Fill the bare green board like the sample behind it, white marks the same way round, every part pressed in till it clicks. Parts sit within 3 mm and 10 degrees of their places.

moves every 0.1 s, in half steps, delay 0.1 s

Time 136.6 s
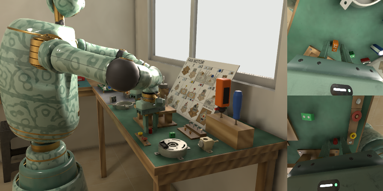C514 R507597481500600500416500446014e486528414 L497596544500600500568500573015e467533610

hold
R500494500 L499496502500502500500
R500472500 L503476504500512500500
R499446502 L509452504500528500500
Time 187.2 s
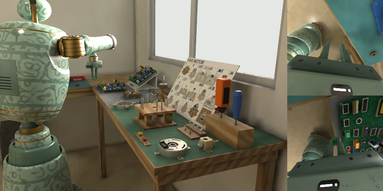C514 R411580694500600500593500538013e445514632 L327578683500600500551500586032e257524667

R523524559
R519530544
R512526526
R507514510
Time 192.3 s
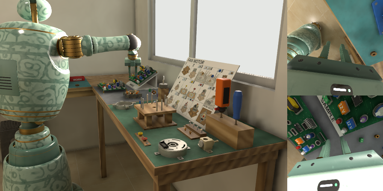C514 R486573680499597524600500501032e484513594 L328578683500600500551500586032e256524667

R598520466510514498500
R590540469509514500500
R567554476507510499500
R540560486505506498500
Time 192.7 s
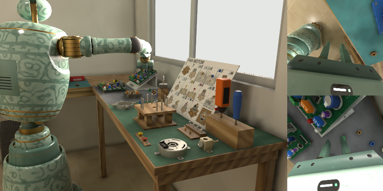C514 R507579673502595531600501491032e487518587 L328578683500600500551500586032e256524667

R519552493
R506540496
R501520498
hold
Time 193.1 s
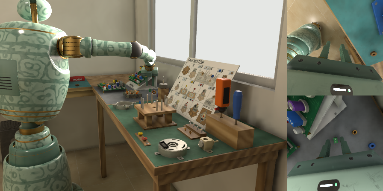C514 R511590672503595532599500489032e487523587 L328578683500600500551500586032e257524667

hold
hold
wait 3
R498516499500504500500
R498530499500508500500
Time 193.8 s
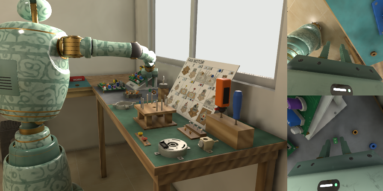C514 R511591672504595532599500488032e486523587 L328578683500600500551500586032e257524667

R498530499
R500520500500502500500
R498510499
R498502499
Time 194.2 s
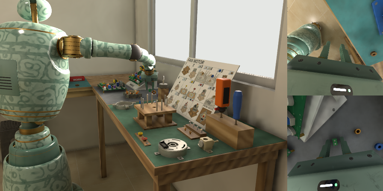C514 R511596672505595532599500485032e486526588 L328578683500600500551500586032e257524667

hold
hold
R500498500500500500468
hold
hold
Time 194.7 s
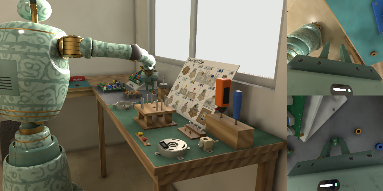C514 R511596672505595532599500485013e486526588 L328578683500600500551500586032e257524667

hold
R501494498
R501470498
R498440499
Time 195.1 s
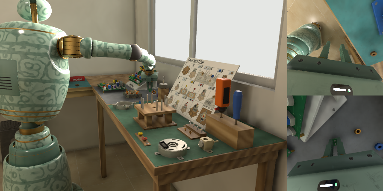C514 R511594672505595532599500485013e486524587 L328578683500600500551500586032e257524667

R489416504500498500500
R476404509500496500500
R453414520499494502500
R431436529499490502500
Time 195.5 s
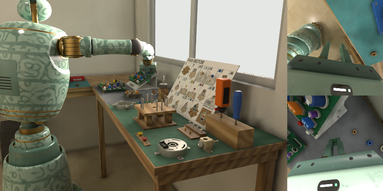C514 R505575674504594533599500488013e487516586 L328578683500600500551500586032e257524667

R413466539498486499500
R405488542500484500500
R401504542500484500500
R401510542500486500500
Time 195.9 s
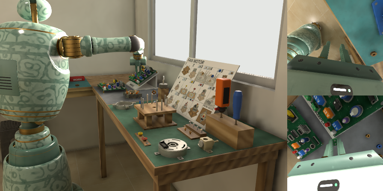C514 R485571683501595532600500499013e484514593 L328578683500600500551500586032e257524667

R401514542502486501500e476500546
R403514543501484503500
R403512541499484502500
R402512540500486500500
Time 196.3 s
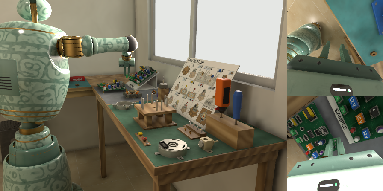C514 R464574693496595532599500510013e478515605 L328578683500600500551500586032e257524667

R401512542502486501500
R403512543502486501500
R403512543500484500500
R403512541500484500500
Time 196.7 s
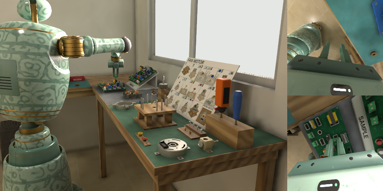C514 R442577703493595531598501521013e467517617 L328578683500600500551500586032e257524667

R403514541502486501500
R404516539502486501500
R415520535503488499500
R431524529501490498500
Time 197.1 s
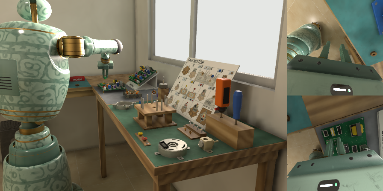C514 R422581711490595530595500531013e453520627 L327578683500600500551500586032e257524667

R453524520500492500500
R473522510
R489514504502498501500
hold
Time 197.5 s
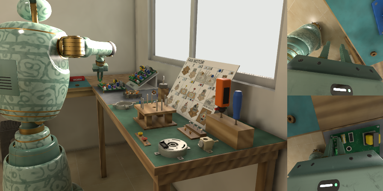C514 R415586715488595530594500535013e446523631 L328578683500600500551500586032e257524667

hold
hold
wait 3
R499510497500502500500
R499520497
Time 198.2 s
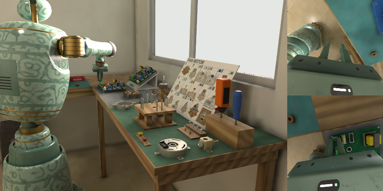C514 R415587714488595530594500535013e446524631 L327578683500600500551500586032e257524667

R499522497
R499518497
R499516497
R501516498
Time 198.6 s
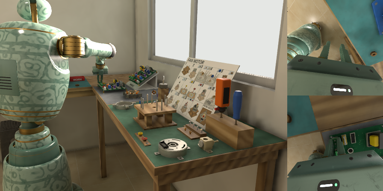C514 R415591714488594531594500534013e446526631 L327578683500600500551500586032e257524667

R501512498
hold
hold
R499518497
R499526497
